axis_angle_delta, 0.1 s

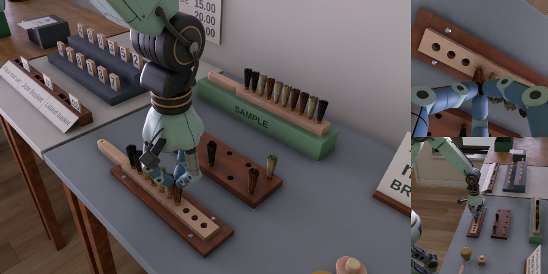R 391 -138 82, 1 0 -100, 43 90 0, 7, tips 0 -11 144, 11 6 144, -10 6 145. Base. Camera -11 -342 507, 75 28 -60, 36 -93 1

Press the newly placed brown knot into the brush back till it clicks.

position: -0.1 0.1 -1.0; rotation: 0.52 0.85 0.00 0.7; gripper: 0.0; thumb: 0.0 0.2 0.0; index: -0.5 -0.2 -0.1; middle: 0.4 -0.3 -0.1
base: 0.0 0.0 0.0
